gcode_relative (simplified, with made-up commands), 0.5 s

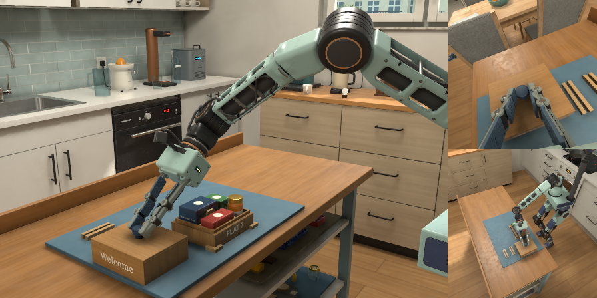R 546 463 91, 0 74 -67, 100 0 0, 27. Base. Camera -183 973 497, 67 -69 -27, -72 -70 -1

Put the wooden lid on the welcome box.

G91 G1 X8.4 Y-17.8 Z49.9 A3.3 B0.1 C-10.9 S17.5
